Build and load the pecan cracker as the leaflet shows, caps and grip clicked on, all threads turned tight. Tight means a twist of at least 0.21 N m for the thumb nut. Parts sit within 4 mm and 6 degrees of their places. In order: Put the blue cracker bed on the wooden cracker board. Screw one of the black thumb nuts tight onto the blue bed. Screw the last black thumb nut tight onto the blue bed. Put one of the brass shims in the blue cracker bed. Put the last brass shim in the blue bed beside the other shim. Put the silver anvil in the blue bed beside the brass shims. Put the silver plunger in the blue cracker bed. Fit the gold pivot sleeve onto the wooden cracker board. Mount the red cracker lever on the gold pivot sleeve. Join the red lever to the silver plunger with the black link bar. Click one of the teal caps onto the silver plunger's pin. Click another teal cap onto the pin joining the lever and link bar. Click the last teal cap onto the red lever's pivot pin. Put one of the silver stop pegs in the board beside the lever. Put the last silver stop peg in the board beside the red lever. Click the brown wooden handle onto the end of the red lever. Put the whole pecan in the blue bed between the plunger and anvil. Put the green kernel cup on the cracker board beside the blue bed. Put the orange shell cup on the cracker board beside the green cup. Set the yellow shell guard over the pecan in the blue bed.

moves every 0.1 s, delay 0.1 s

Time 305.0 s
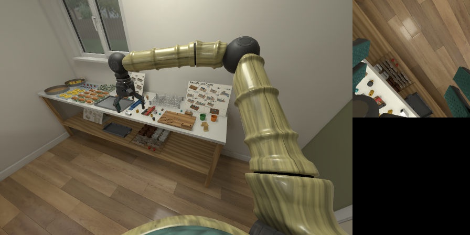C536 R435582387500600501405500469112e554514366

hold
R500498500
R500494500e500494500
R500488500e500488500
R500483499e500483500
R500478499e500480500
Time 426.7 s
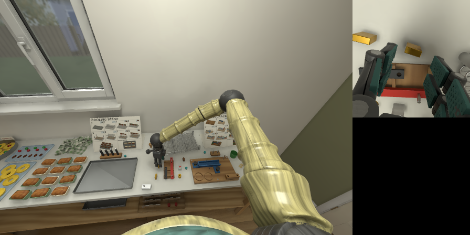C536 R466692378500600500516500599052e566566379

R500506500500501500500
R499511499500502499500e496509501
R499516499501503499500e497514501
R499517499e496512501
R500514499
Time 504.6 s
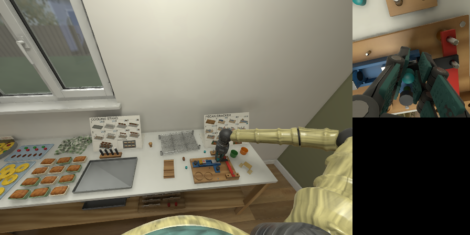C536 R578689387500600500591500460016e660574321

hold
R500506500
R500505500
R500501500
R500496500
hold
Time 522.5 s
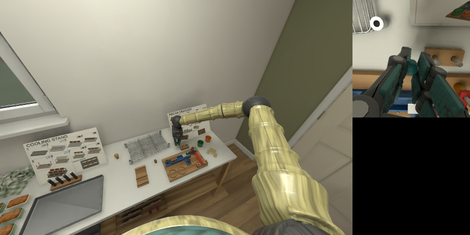C536 R501684419499600501598501519013e595571373

R551492490500488500500
R552502488500488499500
R549504490500490499500
R537506492499492499500
R524506494499495500500
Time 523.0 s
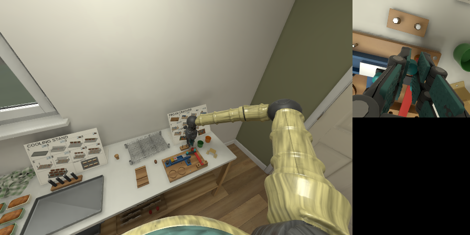C536 R528684414499600501592500539013e621569360

R511504497
hold
hold
hold
R500505500501499499500
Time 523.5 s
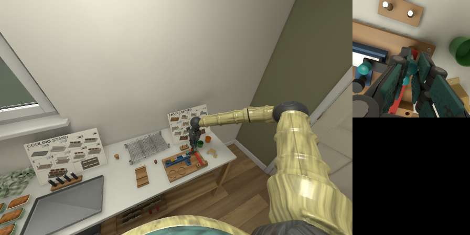C536 R531685413499600500591501541013e623570358

R499510500
R499511500
R499510500e499508501
R499510499
R500509499
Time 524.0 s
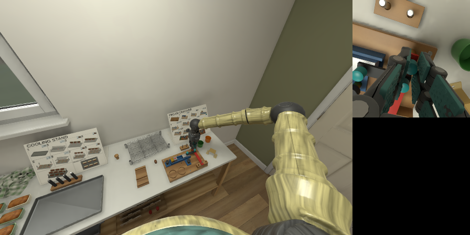C536 R531689413500600501591499542013e622571359

R500507500
hold
hold
R500502500
R500498500
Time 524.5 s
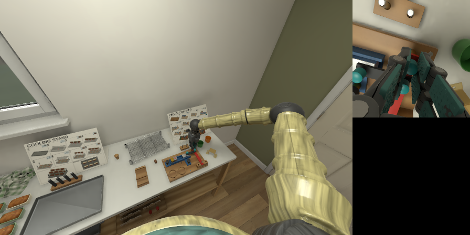C536 R531690414500600501591500542013e621572360

R500497500
hold
hold
R500497500500500500512
hold
hold
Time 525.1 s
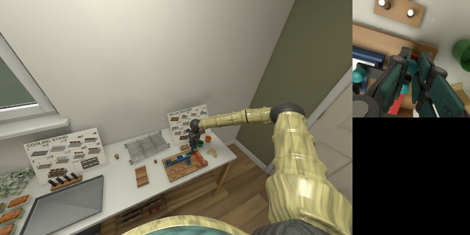C536 R531689413500600501591500542018e622572359

R499500499
hold
hold
hold
R499490499500500500509
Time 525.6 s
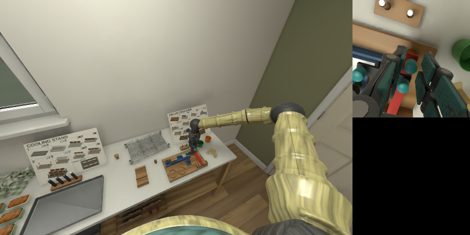C536 R531689413500600501591500542026e622572359

R498481500
R495480504
R489487510500501499500
R482500517
R477512521
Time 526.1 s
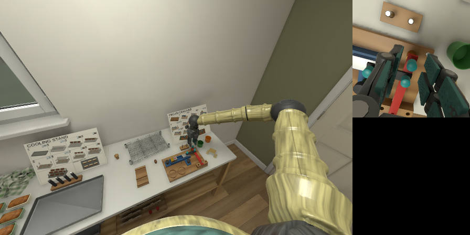C536 R528682417500600501591499541035e621569360

R480515518499501500500
R486510512
R494505505
R498501501
hold
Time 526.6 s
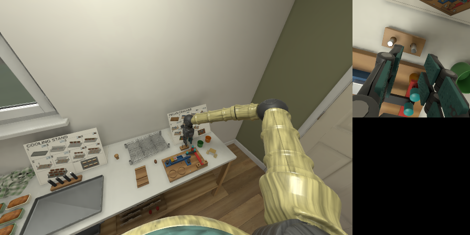C536 R520688423500600500592500540035e609572366

hold
R499507499501500500487
R499514499
R500519499
R500520500500501500500
